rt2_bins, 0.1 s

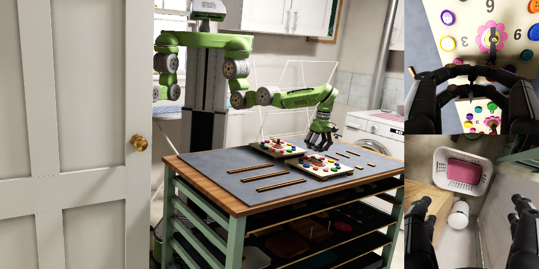R 477 -338 80, 0 0 -100, 49 87 0, 126, tips 18 -74 147, 18 74 147, -18 74 147, -18 -74 147. L 389 632 72, -1 -1 -100, 59 -80 0, 0, tips 18 8 131, 18 -7 131, -18 -8 131, -18 9 131. Base. Camera 1900 460 522, -94 -22 -27, -24 97 6

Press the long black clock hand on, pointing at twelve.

0 128 128 128 128 128 128 0 128 128 128 128 128 128 128 128 128 128 128 128 140 129 127 127 129 133 255 128 128 128 128 128 128 128 128 128 128 128 128 128 128 128
